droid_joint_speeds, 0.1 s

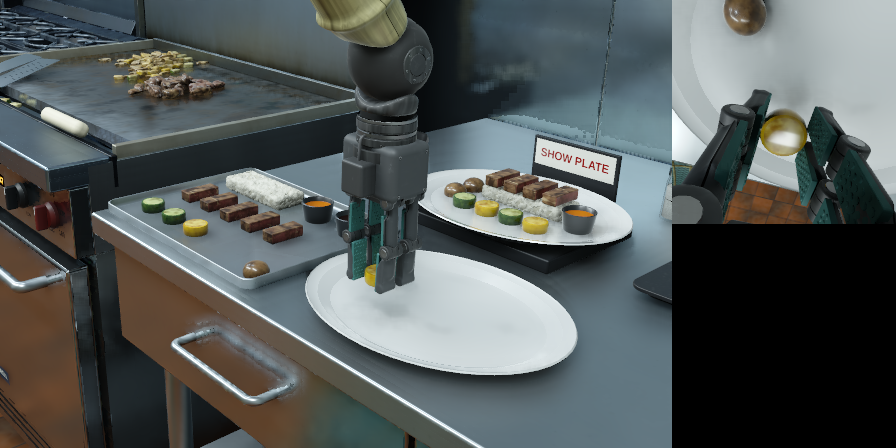R joints 115 27 6 79 -28 -38 -2, 827 -468 66, 0 1 -100, 5 -100 -1, 33. Torso joints 845. Camera 242 -1113 458, 58 72 -37, 78 -62 2

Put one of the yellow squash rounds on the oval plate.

[-0.14, 0.27, 0.12, -0.39, -0.10, -0.25, -0.25, 0.73, 0.005]
